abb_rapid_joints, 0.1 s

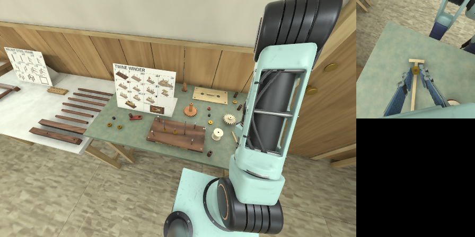R joints -12 38 -25 128 0 29 -51, 331 -128 28, -24 -23 -95, -67 74 -1, 23. Torso joints 385. Base. Camera -11 155 690, 55 16 -82, 27 -96 0
MoveAbsJ [-12.2,37.7,-25.1,127.6,-0.4,29.1,-51.4], vmax, fine, tool0;
g_MoveTo 23.4;
Set_torso [385.1];
Set_base [0.0,0.0,0.0];

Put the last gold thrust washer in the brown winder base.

MoveAbsJ [-14.0,35.3,-27.0,128.0,-0.3,31.3,-52.0], vmax, fine, tool0;
g_MoveTo 0.2;
